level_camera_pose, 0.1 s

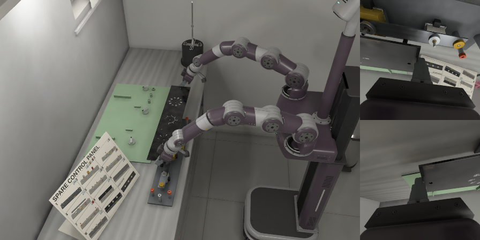R -35 1378 1740, -49 86 12, -20 2 -98, 0. L -151 1379 1140, -51 86 8, -19 -1 -98, 0. Base. Camera 2309, -2 69 72, 100 3 0
R491844685451586512480502402000 L462845535449586508481499402000 B500500500

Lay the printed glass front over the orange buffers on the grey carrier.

R491844683450586510480500402000 L462844536449586510481500402000 B498507499
